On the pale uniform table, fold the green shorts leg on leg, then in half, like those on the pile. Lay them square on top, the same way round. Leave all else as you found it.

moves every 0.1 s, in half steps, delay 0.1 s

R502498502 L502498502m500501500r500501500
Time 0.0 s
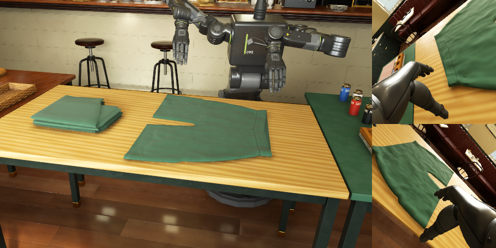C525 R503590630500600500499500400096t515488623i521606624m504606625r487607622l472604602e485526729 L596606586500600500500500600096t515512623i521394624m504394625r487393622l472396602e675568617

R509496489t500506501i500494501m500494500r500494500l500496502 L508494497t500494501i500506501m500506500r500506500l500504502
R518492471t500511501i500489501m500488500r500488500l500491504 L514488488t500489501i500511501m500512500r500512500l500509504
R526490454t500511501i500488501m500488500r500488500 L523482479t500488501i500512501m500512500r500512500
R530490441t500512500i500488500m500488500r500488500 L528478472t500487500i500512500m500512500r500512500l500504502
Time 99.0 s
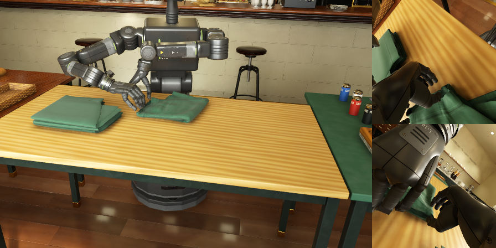C525 R454625569546588489585452480025t515527624i521567625m504567625r488567622l472569609e365598639 L457628600533594492592466479025t515473624i521433625m504433625r487433622l472431609e539571608

R491474511504500512500 L483490508504500512500
R495472509504500514500e497472490 L489488510502496512500
R501472506504498516500e500472486 L499482508502492514500
R503466504502500518500 L503474508502488516500
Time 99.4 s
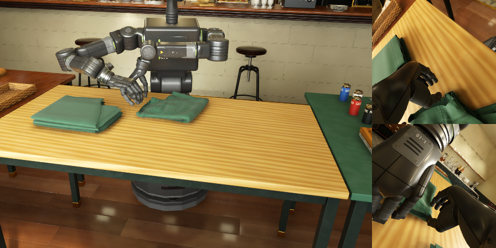C525 R452620571538592492590461479025t515527624i521567625m504567625r488567622l472569609e364593637 L454625601524597495595475481025t515473624i521433625m504433625r487433622l472431609e541573607

R505462503502500518500 L505468509500486516500
R505460505504500518500 L504460512500484516500
R505456505505500520500 L504450514502482516500e531480504
R505452503505500520500 L506444513502482516500
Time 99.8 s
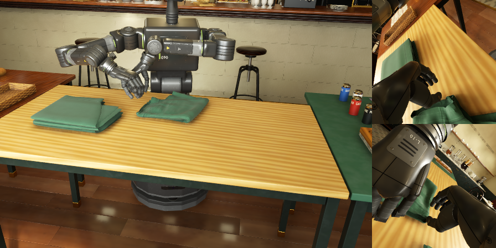C525 R452613572525597494594474478025t515527624i521567625m504567625r488567622l472569609e366588633 L454618603513599498599486492025t515473624i521433625m504433625r487433622l472431609e548571608

R506454503502500518500 L506446513502484514500
R505472503 L505466507501490510500
R502488502501500504500
L500498502
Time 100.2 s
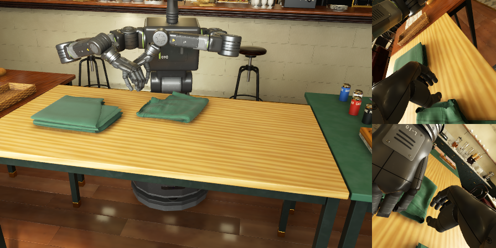C525 R452607572517598496596483477025t515527624i521567625m504567625r488567622l472569609e368584629 L455610605506600499600494499025t515473624i521433625m504433625r487433622l472431609e553568609

hold
Rt500496500i500504500m500504500r500504500l500504500 L503498504t500504500i500497500m500497500r500496500l500496500
R508496499t500491500i500509500m500510500r500510500l500509500 L509496505500494500500t500509500i500491500m500491500r500491500l500491500
R514496496t500486500i500514500m500514500r500514500l501511500 L515492506500486500500t500514500i500486500m500486500r500486500l501487500
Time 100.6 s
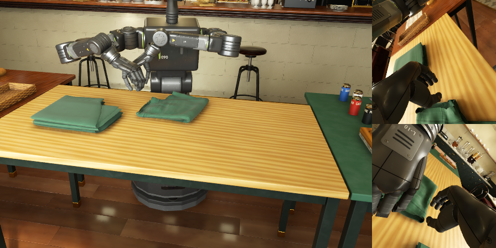C525 R453607572517599496596483477033t515523624i521571625m504571625r488571622l472573609e369584629 L455610605506600500600494501032t515477624i521430625m504430625r487429622l472427609e553568609

R518496496502500502500t500486500i500514500m500514500r500512500l501511500 L519492505500482500500t500514500i500486500m500486500r500488500l501488500
R520496495i500509500r500509500 L519492505500480500500r500491500
R522496495500500502500 L521492507500478502500l500496500
R522494495500500502500l500503500 L523490507502478502500l500498500
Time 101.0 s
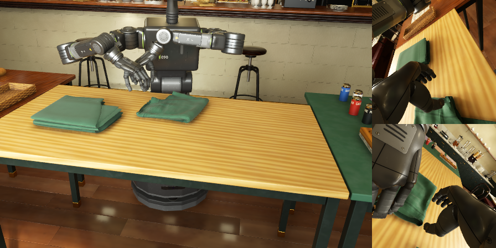C525 R456606570516599497596484477059t515510624i521584625m504584625r487584622l473584609e371584625 L459609606506600501599494516059t515490624i521416625m504416625r487416622l473415609e558565610

R522494495 L525492507502476500500e523480507
R523496493502500502500 L525492507500474500500l500499500e523474509
R523496493503500504500 L525492509500474502500
R525494492 L527490506500472502500
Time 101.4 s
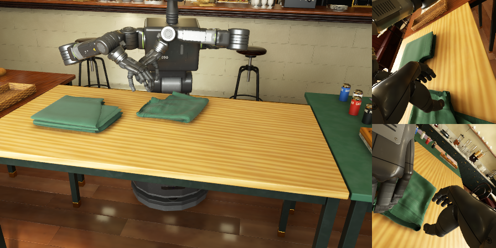C525 R461606568514599499596486477060t515509624i521584625m504585625r487585622l473586609e375584621 L464607607504600503594495534060t515491624i521416625m504416625r487415622l473413609e563561611

R527496492501502504500 L529492506502470500500
R527496492 L529492506502470500500
R527496492502500502500 L531494506500470500500
R527498494502500502500 L531494506500468500500
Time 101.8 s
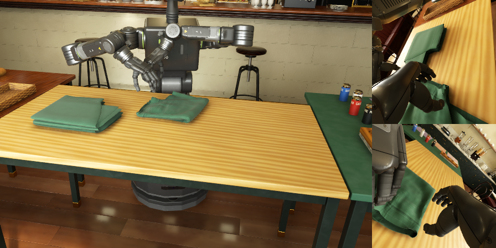C525 R466606566512599500596488476060t515509624i521584625m504585625r487585622l473586609e380583617 L470606608503600505584495554060t515491624i521416625m504416625r487415622l473413609e568558614

R527496494503500504500 L531494506500468502500
R529496492e526488480 L533494506500466502500
R531496492501502504500 L535496505502466500500
R529498492503502504500 L535496505502464500500
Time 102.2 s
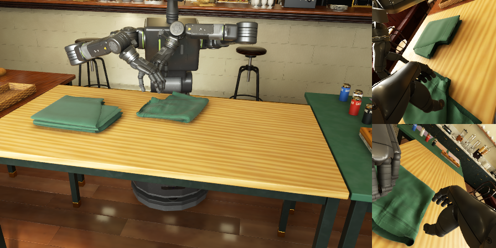C525 R472605564510600501596491475060t515509624i521584625m504585625r487585622l473586609e385581613 L476606609501600506568495573060t515491624i521416625m504416625r487415622l473413609e572555616

R529498494 L535496505502464502500
R529498494502500502500 L535496503500464502500
R529496494501500504500 L535496501500464500500e512480511
R531496494501500504500 L535498503500464500500
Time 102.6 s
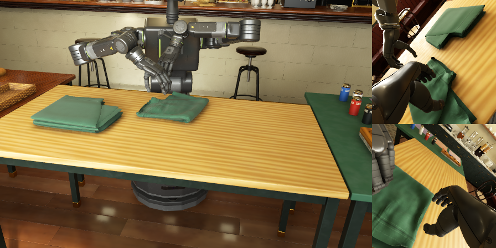C525 R478605562508600503597493475060t515509624i521584625m504585625r487585622l473586609e391580609 L483605609498600506547495588060t515491624i521416625m504416625r487415622l473413609e575552618

R530498496503500504500 L537498503502464502500
R530498496 L536498501502464502500
R530500496503502504500 L536500501500462502500
R530502496503502504500 L536502501500462502500
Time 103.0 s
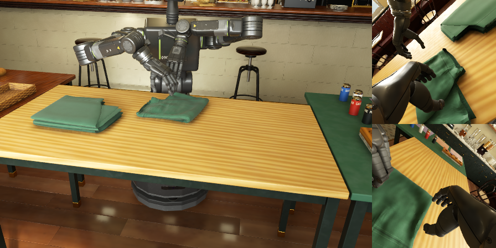C525 R484605561505600505597496475060t515509624i521584625m504585625r487585622l473586609e397579606 L491605609495600507521495598060t515491624i521416625m504416625r487415622l473413609e577550620

R530502496503500504500 L536502499500464502500
R530504496503500504500 L534504499500464500500
R530504496 L536506499500464500500
R528506496503500504500 L536506499500464502500
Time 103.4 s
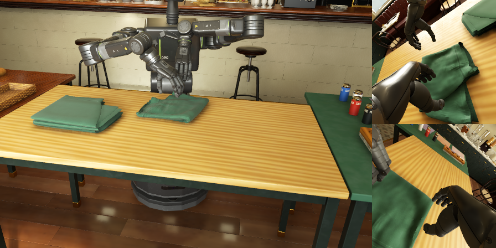C525 R490607560503600507597499474060t515509624i521584625m504585625r487585622l473586609e404579603 L498607608492600505494495600060t515491624i521416625m504416625r487415622l473413609e579549621

R526506496 L534506497500464502500e507496505
R528508498503500504500 L534508495502464502500e503494506
R526510496 L534508495502466502500e505500505
R526510496503500504500 L534510495500466502500
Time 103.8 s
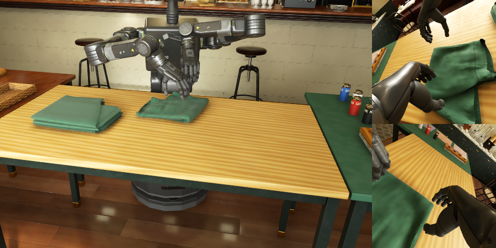C525 R496609559500600509597502474060t515509624i521584625m504585625r487585622l473586609e410578601 L506609607489599504469493595060t515491624i521416625m504416625r487415622l473413609e581549622

R524510499 L532512496500466502500
R524510499501502504500 L530512496500468500500
R522512499 L530510496500468500500
R522510497502500502500 L529510494500470502500
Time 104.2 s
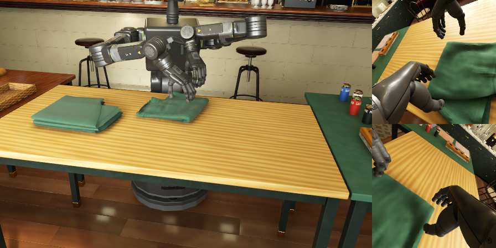C525 R501612558498599510596505474060t515509624i521584625m504585625r487585622l473586609e416579600 L512611605487599501447493584060t515491624i521416625m504416625r487415622l473413609e582551622

R520510499502500502500e527496494 L527512494500472502500
R520510499503500504500 L527512494500472502500e507492507
R520510499 L525510494500472502500e503480510
R518512501502500502500 L523510495500474500500e503488506
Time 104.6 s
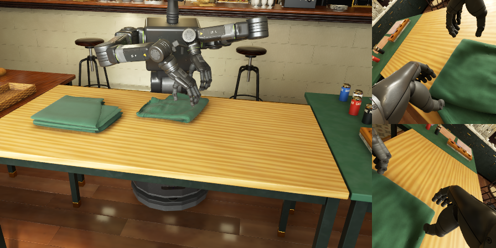C525 R505614557496599513596507474060t515509624i521584625m504585625r487585622l473586609e421578599 L518614603485599498430491571060t515491624i521416625m504416625r487415622l473413609e584549624

R516512500 L523510495500476500500e505500503
R516508500500500502500 L522510495500476500500
R514508500500500502500 L520510495500478502500
R512508502 L518510496500480502500
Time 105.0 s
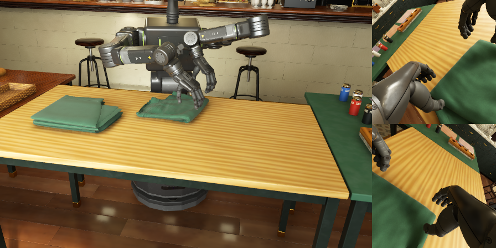C525 R509617557495599514596509474060t515509624i521584625m504585625r487585622l473586609e425579599 L523617602485599496419490558060t515491624i521416625m504416625r487415622l473413609e585550624

R512506500502500502500 L518508496500482500500
R510506501 L514506496500484500500
R506502501 L508504499500490500500
L502500502
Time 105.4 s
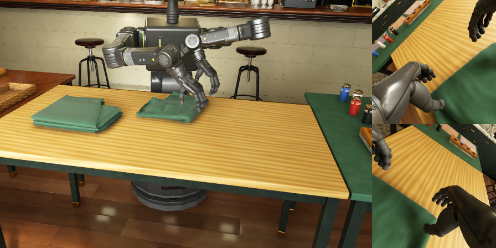C525 R511619556494599515596510474060t515509624i521584625m504585625r487585622l473586609e428579599 L526619601485599494413490548060t515491624i521416625m504416625r487415622l473413609e586552624

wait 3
R498498502
R496498503 L496498501
hold
L496498501
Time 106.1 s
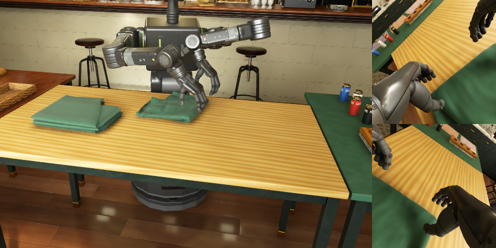C525 R511619557494599515596510474060t515509624i521584625m504585625r487585622l473586609e428579599 L526619601485599494413490548060t515491624i521416625m504416625r487415622l473413609e586552624

hold
hold
R498508502 L500508502
R498520502 L500520502
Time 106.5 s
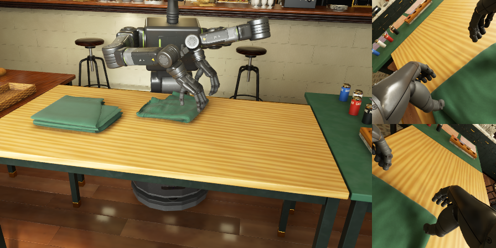C525 R511619557494599515596510474060t515509624i521584625m504585625r487585622l473586609e428580599 L526619601485599494413490548060t515491624i521416625m504416625r487415622l473413609e586552624

R498530502500502502500 L500528502
R498532502 L498530502
R498530502 L499530504
R498528502 L498528502
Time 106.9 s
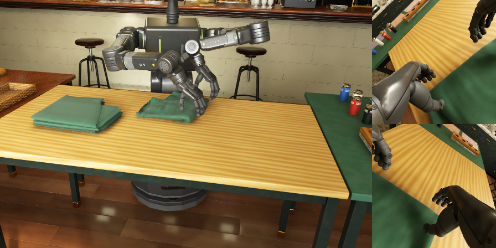C525 R511626557493599515596511473060t515509624i521584625m504585625r487585622l473586609e428583599 L526626601485599494413490548060t515491624i521416625m504416625r487415622l473413609e585556622

R498524502498500500500 L500524502500498502500
R498518500 L500520502
R498514500 L500514502500500500500
R498512502 L498512502
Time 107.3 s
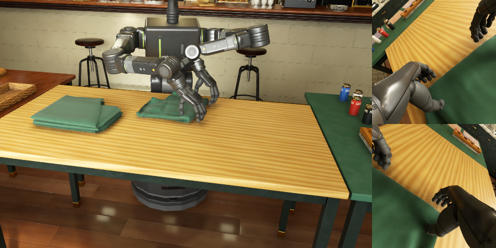C525 R511631556493599514596511473060t515509624i521584625m504585625r487585622l473586609e428586599 L526631601485599495413489548060t515491624i521416625m504416625r487415622l473413609e585560621

R500508502 L498508502
R500504502
L500500500
R498500502
Rt500500501m500500501
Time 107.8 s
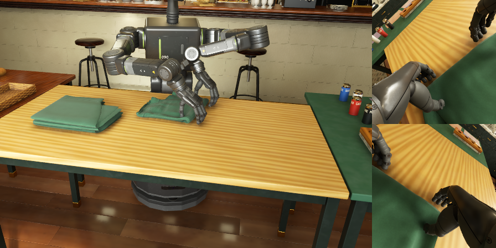C525 R511632557493599514596511473060t515509624i521584625m504584625r487585622l473586609e428587599 L526632601485599495413489548060t515491624i521416625m504416625r487415622l473413609e585561621

L498498502
hold
Rt500501500
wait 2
R494502503t500503500i500495500m500495500r500495500l500495500 L496500503t500494500i500505500m500505500r500505500l500504500
R492502503t500504500 L495500505e494494497
R490502503i500495500m500495500r500495500l499496500 L493500505i500505500r500505500l500504500
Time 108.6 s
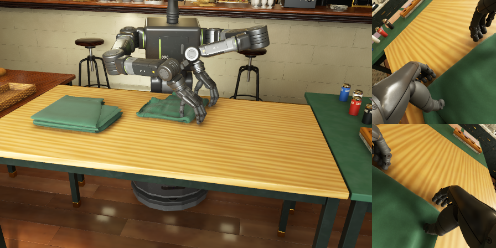C525 R510632557493599514596511473056t515511625i521582625m504582625r487582622l473583609e427587599 L526633601485599495413489548055t515488624i521418625m504418625r487418622l473416610e584560621

R490502503502500502500t500504500i500495500m500495500r500495500l499496500 L493498505500500502500t500496500i500505500m500504500r500505500l500504500
R492500503t500504500i500495500m500495500r500495500l500496500 L492498503t500496500i500505500m500504500r500505500l500504500
R493500505501500504500t500504500i500495500m500495500r500495500l500495500 L494498503502500502500t500496500i500505500m500504500r500505500l500504500
R491500505501500504500t500504500i500495500m500495500r500495500l500495500e498490498 L495498505502500502500t500496500i500505500m500504500r500505500l500504500
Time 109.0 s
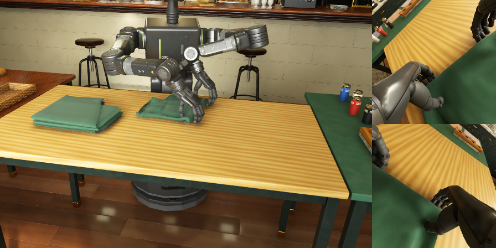C525 R509632557492599515596511473045t515515625i521576625m504576625r488576622l472578609e427587599 L525633602484599495413488548045t515484624i521425625m504423625r487424622l473421609e584560620

R490500503501500504500t500505500i500495500m500496500r500495500l500495500 L495498505501500504500t500496500i500505500m500504500r500505500l500504500
R492500503501500504500t500505500i500495500m500496500r500495500l500495500 L493500505501500504500t500496500i500505500m500504500r500505500l500504500
R492500503503500504500t500505500i500495500m500496500r500495500l500495500 L493500505503502504500t500496500i500505500m500504500r500505500l500504500
R492500503503500504500t500505500i500495500m500496501r500495500l500495500 L495498505503502504500t500496500i500505500m500504500r500505500l500504500
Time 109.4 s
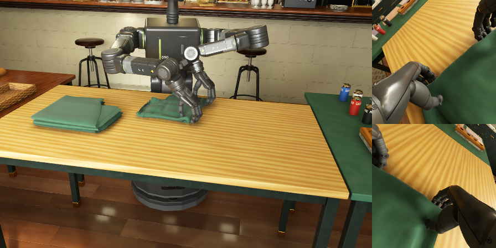C525 R508632557489598515595515474034t515521625i521570625m504571625r488570622l472572609e426585599 L523633602481598496413485548036t515480624i521430625m504428625r487430622l473426609e584560620

R492500503501500506500t500505500i500494500m500496501r500495500l500495500 L494498503503500504500t500496500i500506500m500504501r500505500l500504500
R492500503501498506500t500505500i500494500m500495500r500495500l500495500 L493498505503500506500t500495500i500506500m500504501r500505500l500504500
R492500503501498508500t500506500i500494500m500495500r500494500l500495500 L493500505503500506500t500495500i500507500m500505500r500506500l500505500
R492500503503500508500t500507500i500493500m500495500r500494500l501494500 L495500505503502508500t500495500i500507500m500506500r500506500l500505500
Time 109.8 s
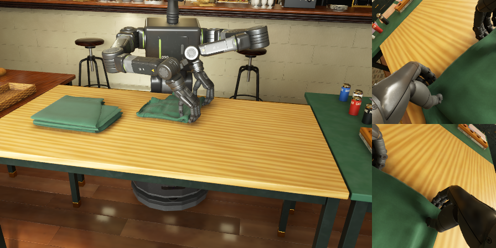C525 R507632558485598517595518475025t515525625i521565626m504565625r487564622l472565609e428584599 L522632603478597499414481548027t515476625i521434626m504433626r487436622l473431609e585561621

R492500503503500510500t499507499i500492499m500495500r500494500l501494500 L494500503503502508500t500494500i500508499m500506500r500506500l500505500
R492500503504498512500t499508499i500491499m500494500r500494500l500494500 L495500505505502509500t499494500i500509499m500506500r500506500l500506500
R494500503502498512500t499506499i500492499m500494500r500494499l500495500 L495498505506500511500t499493500i500509499m500506500r500506500l500506500
R496500503501500508500t499502500i500493500m500494500r500493499l500495500 L496498503505500507500t499492499i500508499m500506499r500506499l500506500
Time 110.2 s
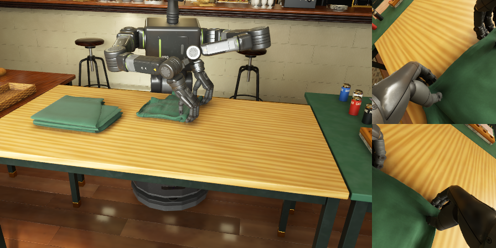C525 R505633558478596519593526476013t516530625i521557626m504559626r487557622l472558609e431582599 L521633603472596502416474548017t516473625i521441626m504440626r487443622l472438610e589562623

R498498502501500504500t499501499i499493499m500494499r500494499l500494500 L498500502t500491499i500509499m500506499r500506499l500506500
R496498501i499492498m500494499r500494500l500494500 L498500502t500496499i500505499m500506499r500506500l500506500
Ri500492498m500495500r500495500l500495500 L498500502500500500500t500496499i500503499m500506500r500505500l500506500
Rm500495500r500495500 Li499502498m500506499l500506500
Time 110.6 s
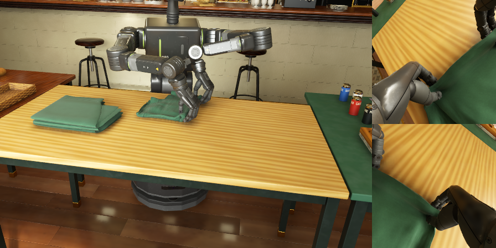C525 R505633558475595519593529476009t516528625i521552626m504552625r487551622l472551610e432582599 L521632604469595504417471548011t516472626i522446627m504446626r487450622l472445610e589563623

Rm500495500 Li500500499m500506500l501505499
Rt500515496i498493497m500497498 Lt500487498i499507498m500502499
Rt501527492i498488495m500495497 Lt501476493i499513495m501505497
Rt502535486i497483492m501493495 Lt502465487i498519492m501508495
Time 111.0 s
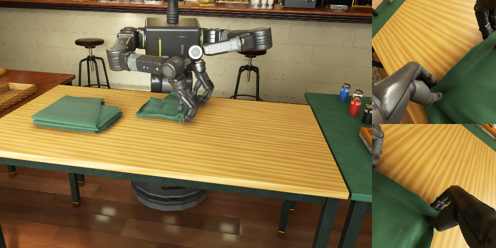C525 R505633558475595519593529476006t516529625i521549625m504549625r487547622l472549610e432582599 L521632603469595504417471548008t516472626i521449626m504449626r487452622l473451609e589563623

Rt502533487 Lt503463485i498519491m501509495
R498500500
hold
Rt502531487m499491495
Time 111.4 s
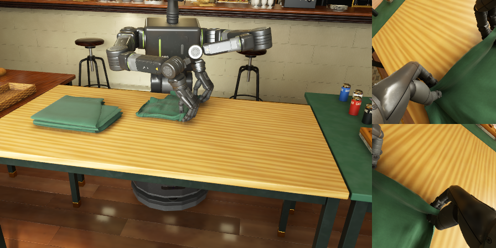C525 R505633558475595519593529476003t517532624i523550626m506550626r487548622l472549610e432582599 L520632604469595504417471548004t516470625i521450625m504450625r487452622l473451609e589563623

hold
R496492503500500498500m500490495 L499494504
R490480503499500496500t502532487i496481492 L495484505497500494500
R485468506497500492500 L491472505495500493500
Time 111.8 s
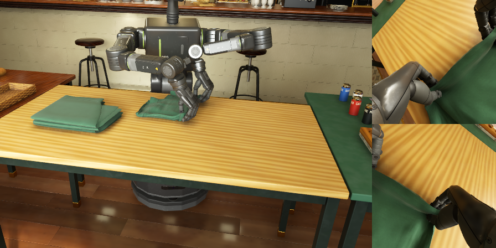C525 R504631559476595519593528476002t517532624i522550626m504550625r487548622l472549610e430582599 L520631604470595503417472548004t516469625i521450626m504450625r487452622l473451609e588562623

R481462509497502490500m501490495 L485462508495498491500
R479456509496502488500t502533486i497481491 L481458511495498491500
R475454510496502488500 L479456511495500491500e464464489
R471454512499502490500 L477456511497500490500
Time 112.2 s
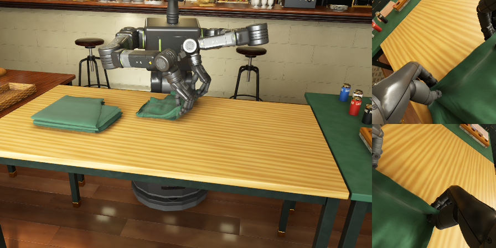C525 R501623560484597516595520474002t516532625i522550626m502549625r487547622l472549610e421580599 L517623605476597499415480548004t516469625i521450626m504449625r487452622l473451609e582555620

R467452513499502490500e454484506 L473454512497500490500e456456492
R467452513497504490500t502534486m503490496 L469454512495502491500
R466452515497504490500 L467454513495502493500e450434505
R464456515499502490500 L468458515497500492500e443424512
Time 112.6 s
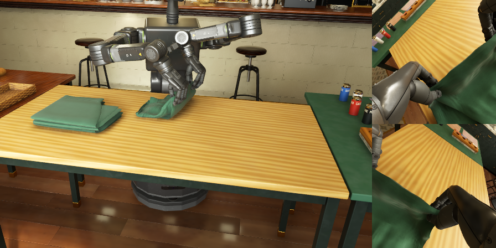C525 R494614563491598515595513472002t517532625i522550626m503549626r487547622l472549610e411577601 L511614607483598496414487549004t516468625i521450626m504449625r487452622l473451609e572544620

R462458515499502492500 L467458513495500493500e446430516
R463460513497502492500 L465462513495502493500e444436518
R465466513499502492500 L468468515497502492500e450450515
R469468512499502492500 L469470512497500494500e455468510
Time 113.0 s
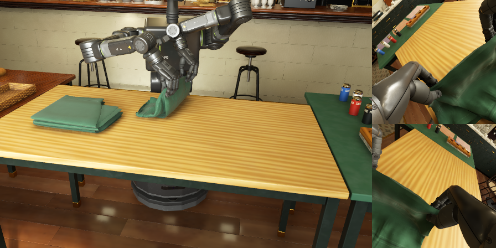C525 R486606565497599513595507470002t517532625i522550626m503549626r487547622l472549610e401576604 L504606609488599493414494550004t516468625i521450626m504449625r487452622l473451609e560530623

R471476512499502494500 L473476512497500496500
R481482509499502496500m502489494 L483482508497500496500
hold
hold
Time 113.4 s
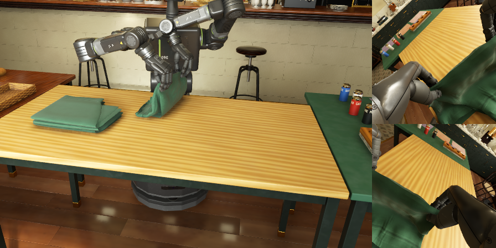C525 R482603567501599512595503469002t517532625i522550626m504549626r487547622l472549610e396576606 L500603611491599491414497550004t516468625i521450626m504449625r487452622l473451609e555528624

hold
hold
R500498502 L500498502
hold
L503498504
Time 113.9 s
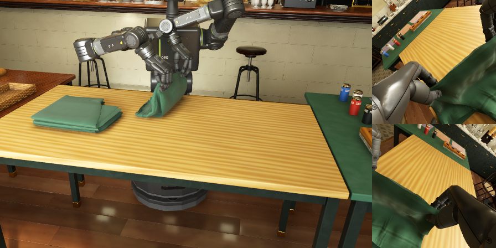C525 R482603567500599513595504469002t517532625i522550626m504549626r487547622l472549610e396576606 L500603611491599491414497550004t516468625i521450626m504449625r487452622l473451609e555528624

hold
hold
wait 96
R496488503 L496488503e497490506
R490478501500502500500 L490478503500502500500e492476515
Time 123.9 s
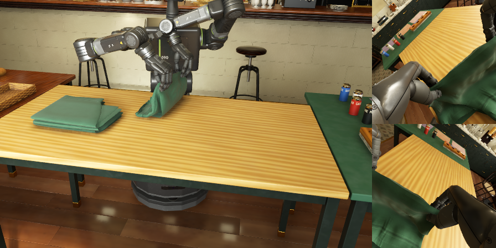C525 R482602567500599513595504469002t517532625i522550626m504549626r487547622l472549610e396575606 L500602611491599492414497550004t516468625i521450626m504449625r487452622l473451609e554527625

R486470502498504498500 L486472502500504500500e487468522
R484470504 L486470502e489474520
R484468502500504500500 L486468502498504498500
R484466502500504500500 L488468502
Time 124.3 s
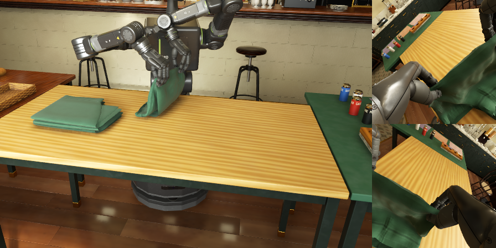C525 R479597567501599512594503466002t517532625i522550626m504549626r487547622l472549610e394573608 L497596611492599491415497552004t516468625i521450626m504449625r487452622l473451609e552521629

R484462502500504498500 L490464501498504500500
R484462504500504498500 L488462502500506500500
R482462502500504498500 L490462501500506498500
R482460502500504500500 L492462499498504498500
